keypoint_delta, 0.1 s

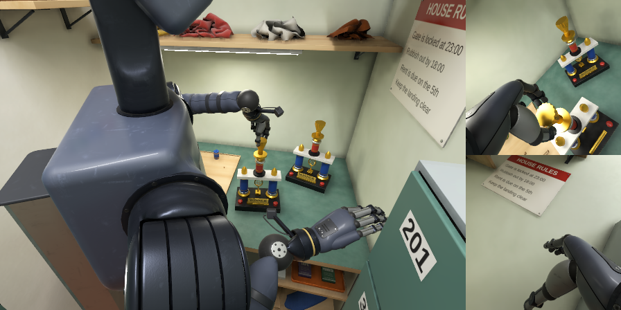R 293 465 379, 81 54 22, 52 -84 14, 96, tips 15 -12 123, 21 106 124, 4 106 125, -13 107 122, -28 104 102. L 107 478 831, 0 100 0, -46 0 -89, 47, tips 15 -16 125, 24 -77 125, 7 -77 125, -10 -40 66, -22 -39 60. Base. Camera 1602, -1 55 83, 100 1 0

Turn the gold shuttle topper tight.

R500500500t500500500i500500500m500500500r500500500l500500500 L501500500501500504497500495t500498500i500502500m500502500r500500499l501500500 B500500500
